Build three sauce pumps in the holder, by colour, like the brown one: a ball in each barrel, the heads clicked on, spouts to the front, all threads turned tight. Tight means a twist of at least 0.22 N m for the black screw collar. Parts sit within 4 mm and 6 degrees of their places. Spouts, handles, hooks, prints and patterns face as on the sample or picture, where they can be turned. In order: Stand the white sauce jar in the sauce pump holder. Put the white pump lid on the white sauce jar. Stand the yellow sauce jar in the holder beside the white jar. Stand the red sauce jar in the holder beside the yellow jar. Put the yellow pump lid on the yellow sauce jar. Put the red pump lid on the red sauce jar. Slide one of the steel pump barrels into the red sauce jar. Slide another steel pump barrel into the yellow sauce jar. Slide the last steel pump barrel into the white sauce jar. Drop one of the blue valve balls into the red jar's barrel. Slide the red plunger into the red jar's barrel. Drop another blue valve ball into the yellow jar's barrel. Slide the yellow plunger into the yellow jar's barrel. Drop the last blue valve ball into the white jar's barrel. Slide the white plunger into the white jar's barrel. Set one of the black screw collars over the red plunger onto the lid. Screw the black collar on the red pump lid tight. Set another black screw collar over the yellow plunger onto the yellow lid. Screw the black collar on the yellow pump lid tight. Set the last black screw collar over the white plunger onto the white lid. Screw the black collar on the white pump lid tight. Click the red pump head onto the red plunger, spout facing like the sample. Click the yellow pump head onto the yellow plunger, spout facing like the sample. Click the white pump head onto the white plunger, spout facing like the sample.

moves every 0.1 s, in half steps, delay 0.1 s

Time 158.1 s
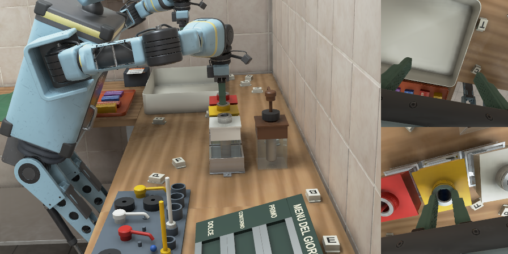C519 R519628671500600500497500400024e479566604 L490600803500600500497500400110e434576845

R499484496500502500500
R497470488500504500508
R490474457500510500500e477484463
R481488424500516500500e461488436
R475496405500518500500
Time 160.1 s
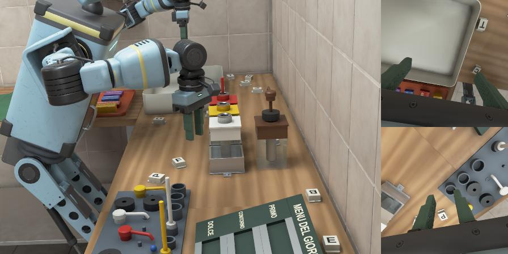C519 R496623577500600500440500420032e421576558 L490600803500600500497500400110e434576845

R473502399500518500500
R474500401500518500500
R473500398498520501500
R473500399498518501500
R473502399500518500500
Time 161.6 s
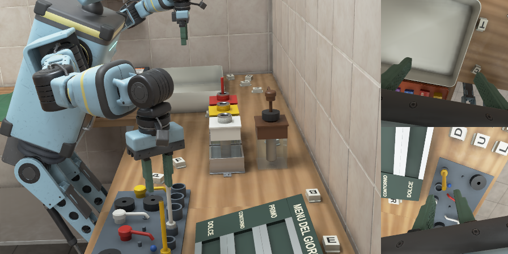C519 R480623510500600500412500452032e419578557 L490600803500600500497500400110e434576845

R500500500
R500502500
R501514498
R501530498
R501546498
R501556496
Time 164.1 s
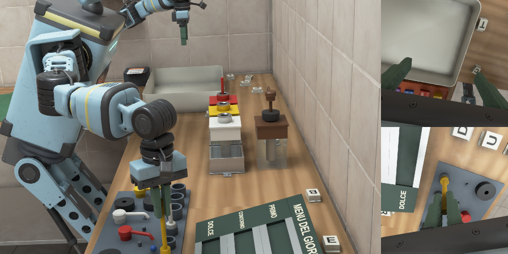C519 R480637510500600500412500452009e419580557 L490600802500600500497500400110e434576845

R501432502500494500500
R505424511500490500500
R509426523500488500500
R520438546500486500500
R530454570500484500500
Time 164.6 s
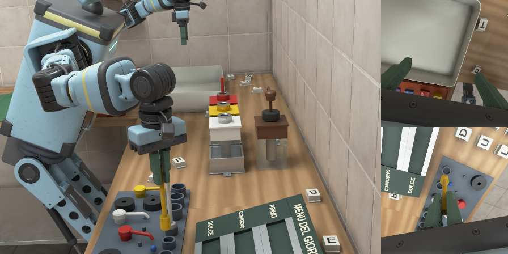C519 R482618515500600500417500445009e418577557 L490600803500600500497500400110e434576845

R540468588500482500500
R542478596502482499500
R543482598502482501500
R543484600502482501500
R545484599502482499500e524488504
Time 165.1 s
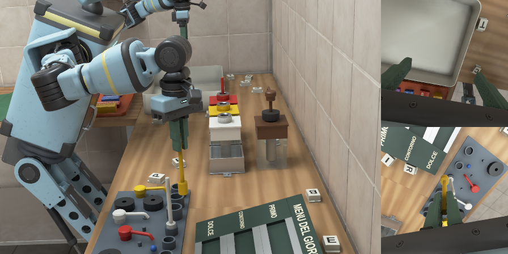C519 R493611541500600500427500431009e420577558 L490600803500600500497500400110e434576845

R543482600500482500500e527484507 Le499494502
R541482599500482500500e533486507
R539484599502482499500e538488510
R537480600502484499500e541484513 Le501498502
R535480602500484500500e543482519
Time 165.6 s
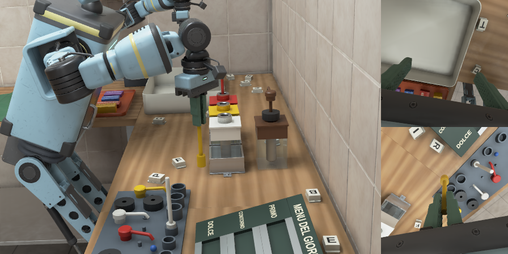C519 R504606569500600500440500420009e429573560 L490600802500600500497500400110e434575845

R531482601500482500500
R530480604500482500500
R527482602502482499500
R526484605502482499500
R523482604500482500500e553476533
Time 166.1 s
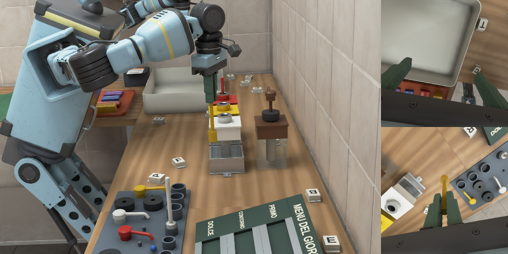C519 R511602598500600500455500411009e443568566 L490600803500600500497500400110e434575845

R521482604500482500500e554476537
R520480607500482500500e553474541
R518484607502482499500
R516480606502484499500
R511482605500484500500
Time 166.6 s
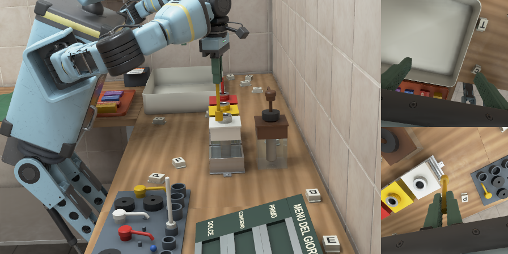C519 R516597627500600500470500404009e459562579 L490600803500600500497500400110e434576845

R511482605500482500500
R512482607500482500500
R511482605500482500500e546478568
R512484607502482499500e544474575
R510486601502484499500
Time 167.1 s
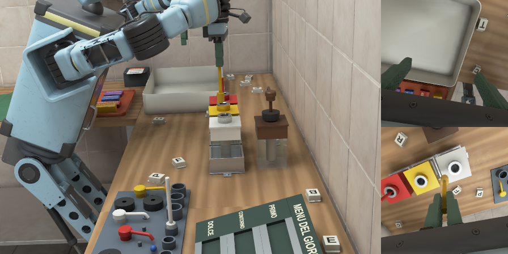C519 R519592656500600500487500401009e473556597 L490600803500600500497500400110e434575845

R509492591500484500500
R507510562500488500500
R504526530501492498500
R500520508
R500508500
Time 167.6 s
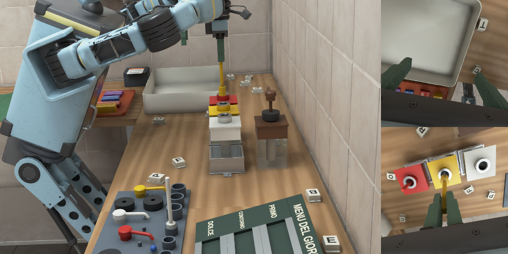C519 R520594671500600500497500400009e478556607 L490600802500600500497500400110e434575845

R500500500
hold
R500502500
R502514499
R502526499498500501500
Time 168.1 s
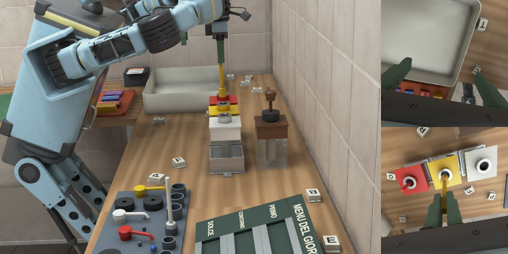C519 R520596671500600500497500400009e478557607 L490600803500600500497500400110e434575845

R502530499
R500528500
R500536500
R500546500
R502560499
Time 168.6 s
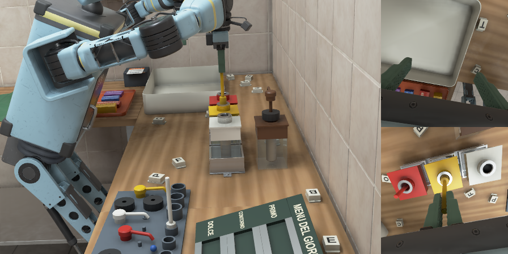C519 R520605671501600499497499400009e479561606 L490600802500600500497500400110e434575845

R502570499499500502500e505528496
R502570499e503524495
R500566500
R499552498
R499538498
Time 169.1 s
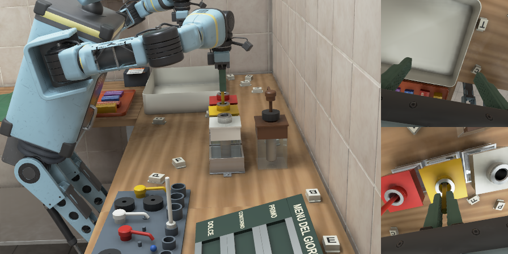C519 R520620671500600499497499400009e480568605 L490600803500600500497500400110e434575845

R500530500
R500526500
R500518500500500500500
hold
hold
R502506499
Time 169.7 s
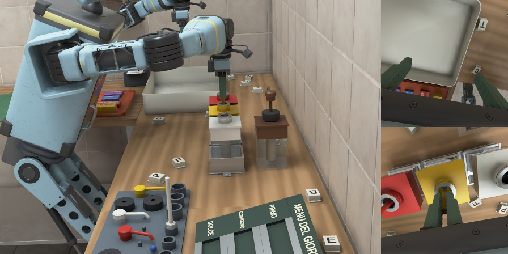C519 R520624671500600499497499400009e480570605 L490600803500600500497500400110e434575845

R501504498500500500519
R502502499
hold
R500498500
R500496500
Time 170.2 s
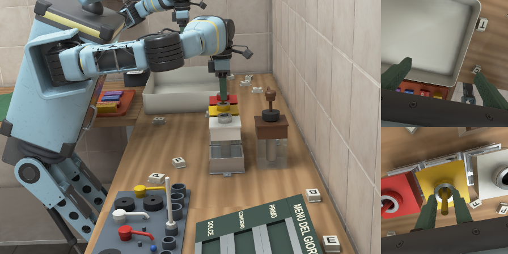C519 R520624671500600499497499400028e480570605 L490600803500600500497500400110e434575845

R500482500
R500462500500502500500
R500434500500508500500
R497414497500514500500
R493410477500524500500
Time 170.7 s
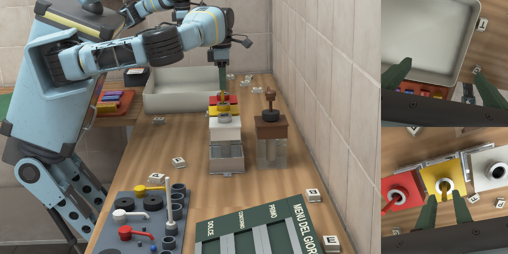C519 R520610670500600499491499400028e479564605 L490600803500600500497500400110e434575845

R490424451500534500500
R488462422500540500500e463480444
R485502402501540502500e453502424
R482522395501538502500e451514423
R482524395500538500500
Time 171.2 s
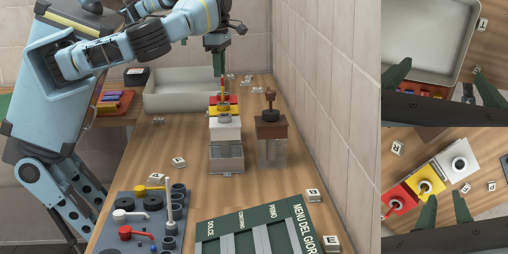C519 R517603649499600499457499410028e469561590 L490600802500600500497500400110e434575845

R483522397500538500500
R482526393500538500500
R482526395498538501500
R481524395498540501500
R477524396500540500500e436518452
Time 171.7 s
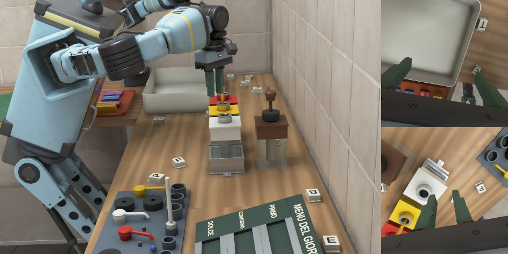C519 R512609620500600499427499432028e453567572 L490600802500600500497500400110e434575845

R475524397500538500500e435518454
R473524398500538500500e437520460
R469526399500538500500e436522466
R467522399500538500500e433520469
R465522400500540500500e437518474
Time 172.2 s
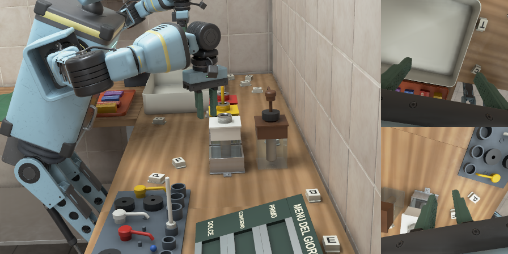C519 R505616591500600500407500463028e434573562 L490600803500600500497500400110e434575845

R463524400498540501500
R461526401498538501500
R458524404500538500500
R456524402500538500500
R454524403500538500500
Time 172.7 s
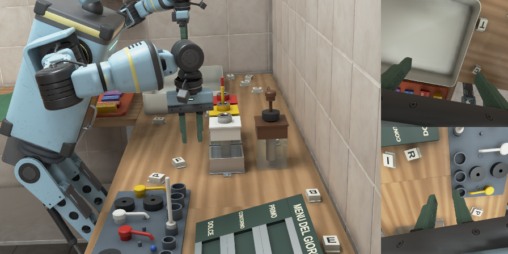C519 R494622564500600500400500500028e417578557 L490600803500600500497500400110e434575845

R452524405498540501500
R453524407498540501500
R453524407500538500500
R450524406500538500500
R451526408500538500500
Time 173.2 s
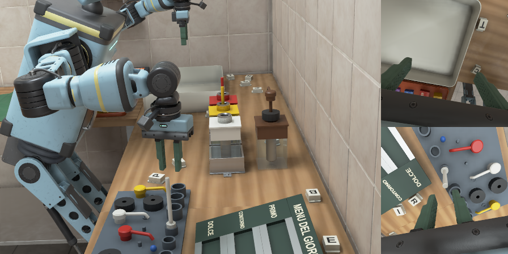C519 R481629538500600500407500536028e406581556 L490600803500600500497500400110e434575845

R454538413498540501500
R460552424498538501500e488510503
R473572449498536501500e494510502
R488582474499534498500e502506501
R497568490499526498500e505502503
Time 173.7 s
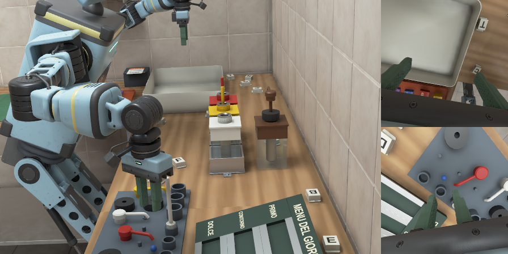C519 R472645521500600501426500567028e404583556 L490600803500600500497500400110e434576845

R499548498498518501500e505502503
R501524502e502502501
Re500502500
R500500500
hold
R500502500
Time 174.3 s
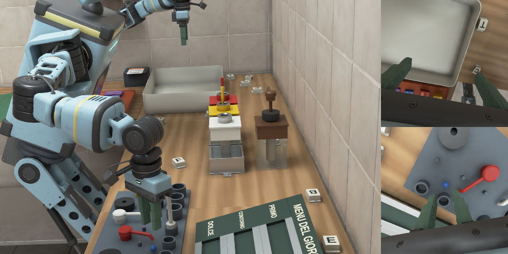C519 R472652521500600500431500573028e404583556 L490600803500600500497500400110e434575845

R500512500
R499526502
R499542502
R499554502
R498550501
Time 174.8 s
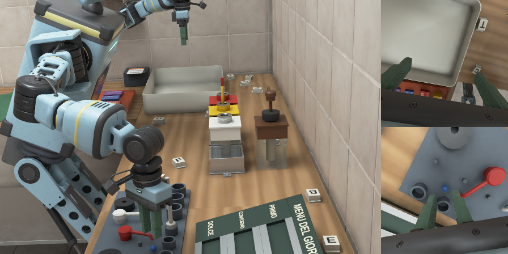C519 R472661521500600500431500573028e406584556 L490600803500600500497500400110e434575845

R500540500
R500528500
R500518500
R500508500
R500502500
